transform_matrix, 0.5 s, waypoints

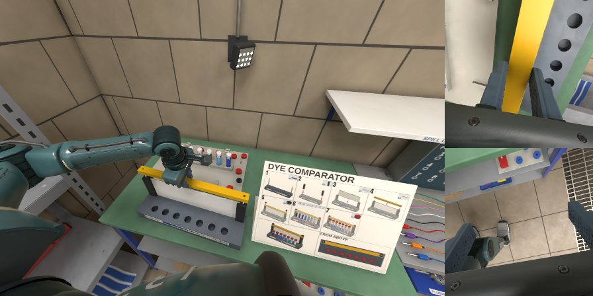R 201 -368 864, 33 1 -94, -2 -100 -1, 110. L 419 229 1000, 23 1 -97, -97 4 -23, 27. Base. Head 15 40. Camera 112 22 1439, 74 20 -64, 26 -97 0
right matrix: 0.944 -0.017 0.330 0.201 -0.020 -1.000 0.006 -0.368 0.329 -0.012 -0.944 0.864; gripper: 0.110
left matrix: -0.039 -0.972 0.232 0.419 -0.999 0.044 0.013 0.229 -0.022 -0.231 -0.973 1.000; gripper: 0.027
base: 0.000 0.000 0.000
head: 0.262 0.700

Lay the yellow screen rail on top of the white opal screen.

right matrix: 0.944 -0.017 0.330 0.201 -0.020 -1.000 0.006 -0.368 0.330 -0.013 -0.944 0.864
left matrix: -0.034 -0.969 0.247 0.418 -0.999 0.038 0.009 0.229 -0.018 -0.246 -0.969 0.994; gripper: 0.000
